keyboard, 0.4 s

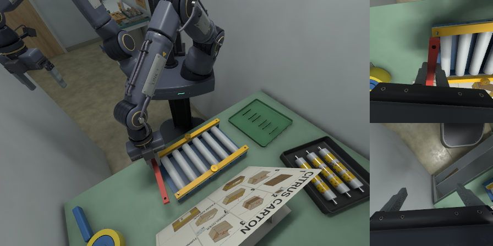R -523 325 474, 0 100 0, 100 0 -1, 110. L -158 532 255, 7 98 -17, 93 0 38, 17. Base. Camera 1454, -7 78 63, 100 9 0

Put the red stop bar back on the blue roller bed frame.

L> d9 f22 w15 q9 x17
